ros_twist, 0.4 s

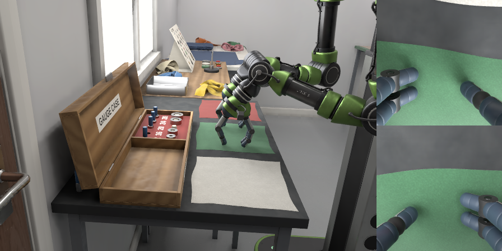R 390 -78 21, -1 0 -100, -100 0 1, 46, tips 0 -32 146, 12 31 147, -12 31 146. L 395 92 21, -1 0 -100, 100 0 -1, 46, tips 0 32 146, 12 -31 146, -12 -31 147. Base. Camera 497 1101 464, 5 -93 -36, -100 -6 3

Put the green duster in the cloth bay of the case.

right_twist: {linear: {x: 0.000, y: 0.001, z: -0.007}, angular: {x: 0.00, y: 0.00, z: 0.00}}
right_gripper: {position: 0.046}
right_thumb: {thumb_x: 0.000, thumb_y: 0.000, thumb_z: 0.000}
right_index: {index_x: 0.000, index_y: 0.000, index_z: 0.000}
right_middle: {middle_x: 0.000, middle_y: 0.000, middle_z: 0.000}
left_twist: {linear: {x: -0.001, y: 0.001, z: -0.009}, angular: {x: 0.00, y: 0.00, z: 0.00}}
left_gripper: {position: 0.046}
left_thumb: {thumb_x: 0.000, thumb_y: 0.000, thumb_z: 0.000}
left_index: {index_x: 0.000, index_y: 0.000, index_z: 0.000}
left_middle: {middle_x: 0.000, middle_y: 0.000, middle_z: 0.000}
cmd_vel: {linear: {x: 0.000, y: 0.000}, angular: {z: 0.000}}
